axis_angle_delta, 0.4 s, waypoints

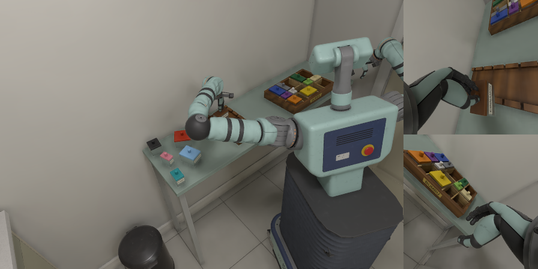R 460 -361 142, 0 0 -100, 92 39 0, 36, tips 13 15 104, 20 64 106, 5 63 106. L 446 367 144, -10 4 -99, -94 33 11, 7, tips 12 -29 104, 20 -48 105, 5 -48 104. Base. Camera -601 576 978, 73 -7 -68, -21 -97 -13

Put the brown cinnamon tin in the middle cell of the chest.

right position: 0.0 0.0 0.1; rotation: -0.90 0.18 -0.40 0.2; gripper: 3.6; thumb: 0.0 0.0 0.0; index: 0.0 0.0 -0.1; middle: 0.0 0.0 0.0
left position: 2.7 -9.9 0.6; rotation: -0.35 -0.47 -0.81 2.3; gripper: 0.0; thumb: 0.2 -1.2 -0.4; index: -0.2 0.7 -0.3; middle: 0.0 0.3 -0.2
base: 0.0 0.0 0.0
